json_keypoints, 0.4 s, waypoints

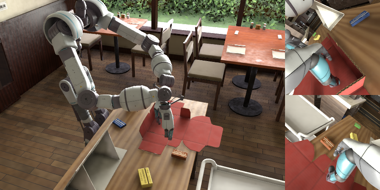R 789 -355 74, 2 25 -97, 25 -94 -24, 26, tips 24 26 133, 25 91 135, 9 54 93. L 688 -170 28, 20 -2 -98, 11 99 0, 53, tips 22 -7 153, 21 -108 154, 8 -54 93. Base. Camera 1056 -1509 1111, -30 78 -54, 94 35 -1
{"right": {"points": [786.8, -385.9, 190.5, 783.6, -333.6, 80.1, 795.4, -377.1, 68.9], "thumb": [24.4, 25.8, 133.1], "index": [25.0, 90.9, 135.0], "middle": [8.6, 54.4, 93.0]}, "left": {"points": [663.8, -168.1, 145.1, 691.6, -134.1, 27.6, 683.6, -206.7, 27.4], "thumb": [21.5, -7.5, 153.5], "index": [21.3, -107.7, 154.2], "middle": [8.4, -54.1, 93.3]}, "base": [0.0, 0.0, 0.000]}

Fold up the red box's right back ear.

{"right": {"points": [802.4, -402.2, 161.2, 800.5, -350.2, 50.6, 804.2, -394.7, 39.3], "thumb": [24.5, 26.2, 133.0], "middle": [8.6, 54.5, 93.3]}, "left": {"points": [663.2, -167.7, 117.0, 691.7, -133.9, -0.4, 683.6, -206.7, -0.5], "thumb": [21.4, -7.5, 153.5], "index": [21.3, -107.8, 154.2]}, "base": [0.0, -0.2, -0.001]}
